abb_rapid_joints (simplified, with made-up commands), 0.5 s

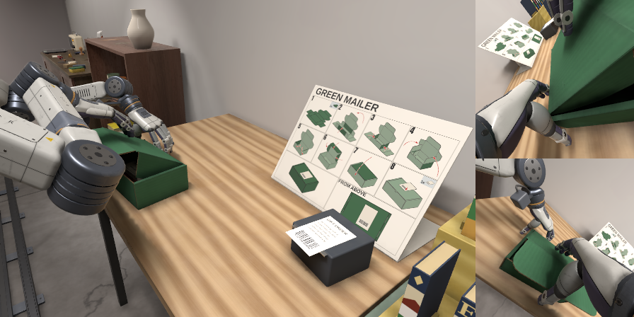R joints 51 30 -72 133 16 -103 75, 446 -51 951, 15 0 -99, 99 8 15, 96, tips 15 -12 122, 21 106 124, 4 107 126, -13 107 122, -28 103 103. L joints 44 20 -45 79 66 -65 -36, 595 26 849, 3 -8 -100, -35 93 -9, 96, tips 15 11 123, 21 -102 125, 4 -104 125, -13 -104 122, -28 -103 103. Torso joints 714. Base. Camera 209 -900 1293, 56 70 -44, 78 -63 0
T_ROB_R: MoveAbsJ [51.5,30.2,-71.6,133.2,15.7,-102.6,74.6], v10, fine, tool0;
T_ROB_R: g_MoveTo 96.0;
T_ROB_R: Set_thumb [15.0,-12.2,122.5];
T_ROB_R: Set_index [21.4,105.6,123.9];
T_ROB_R: Set_middle [3.6,106.5,125.7];
T_ROB_R: Set_ring [-12.8,106.9,121.6];
T_ROB_R: Set_little [-28.0,103.4,102.8];
T_ROB_L: MoveAbsJ [44.1,19.6,-45.5,78.9,66.0,-65.2,-35.6], v10, fine, tool0;
T_ROB_L: g_MoveTo 96.0;
T_ROB_L: Set_thumb [14.8,10.8,123.4];
T_ROB_L: Set_index [20.9,-102.3,125.3];
T_ROB_L: Set_middle [4.0,-104.4,125.0];
T_ROB_L: Set_ring [-12.9,-104.3,121.9];
T_ROB_L: Set_little [-28.0,-102.8,103.0];
Set_torso [713.8];
Set_base [0.0,0.0,0.0];

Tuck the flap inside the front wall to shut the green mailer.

T_ROB_R: MoveAbsJ [51.6,31.1,-72.8,129.3,14.0,-97.1,74.4], v50, fine, tool0;
T_ROB_R: g_MoveTo 94.8;
T_ROB_R: Set_thumb [14.9,-11.8,123.3];
T_ROB_R: Set_index [21.4,105.7,123.9];
T_ROB_R: Set_middle [3.3,106.4,126.2];
T_ROB_R: Set_ring [-12.7,107.1,121.6];
T_ROB_R: Set_little [-27.9,103.9,102.4];
T_ROB_L: MoveAbsJ [44.2,19.5,-45.4,78.7,66.1,-65.2,-35.7], v10, fine, tool0;
T_ROB_L: Set_thumb [14.8,10.8,123.5];
T_ROB_L: Set_index [21.1,-104.9,124.3];
T_ROB_L: Set_middle [3.3,-103.8,125.7];
T_ROB_L: Set_ring [-12.8,-103.5,121.9];
T_ROB_L: Set_little [-27.9,-103.2,103.6];
